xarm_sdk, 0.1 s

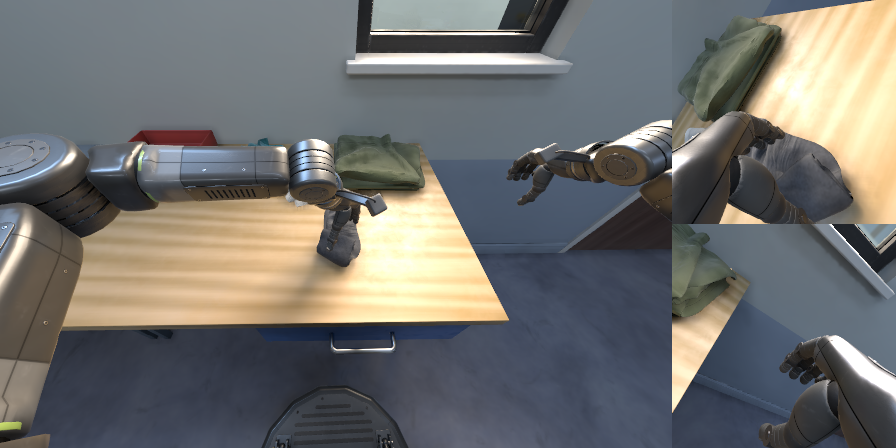R 562 -459 923, 17 -3 -98, 97 -17 18, 63, tips 15 8 124, 21 86 125, 4 86 125, -12 86 122, -28 88 110. L 489 -35 864, -10 7 -99, -83 54 13, 96, tips 15 10 124, 21 -102 125, 4 -104 126, -13 -104 122, -27 -99 105. Base. Head -2 39. Camera 156 -5 1267, 66 -3 -75, -4 -100 0
right.set_servo_cartesian([561.8, -459.1, 922.6, 169.9, 0.0, 80.1])
right.set_gripper_position(554)
right.move_thumb(15.4, 8.0, 124.4)
right.move_index(20.8, 85.6, 125.4)
right.move_middle(4.1, 85.6, 125.2)
right.move_ring(-12.5, 86.0, 121.7)
right.move_little(-27.9, 88.0, 109.5)
left.set_servo_cartesian([489.1, -35.4, 864.3, 172.7, 0.4, -123.4])
left.set_gripper_position(850)
left.move_thumb(14.9, 10.2, 123.6)
left.move_index(20.9, -102.0, 125.4)
left.move_middle(3.6, -104.4, 125.6)
left.move_ring(-12.5, -104.2, 122.1)
left.move_little(-27.1, -98.9, 105.1)
base.move(0.0, 0.0, 0.0)
head.move(-2.0, 39.5)

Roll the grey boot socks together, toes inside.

right.set_gripper_position(558)
right.move_index(20.8, 86.0, 125.3)
right.move_middle(4.1, 85.8, 125.3)
right.move_ring(-12.5, 86.2, 121.7)
right.move_little(-27.8, 88.0, 109.5)
left.set_servo_cartesian([484.8, -34.9, 865.3, 171.0, 0.2, -124.9])
left.move_thumb(14.9, 12.5, 123.1)
left.move_index(21.0, -105.9, 124.0)
left.move_middle(3.7, -106.5, 125.4)
left.move_ring(-12.6, -106.8, 122.0)
left.move_little(-28.2, -103.8, 102.4)
base.move(0.1, 0.0, 0.0)
head.move(-1.9, 39.4)
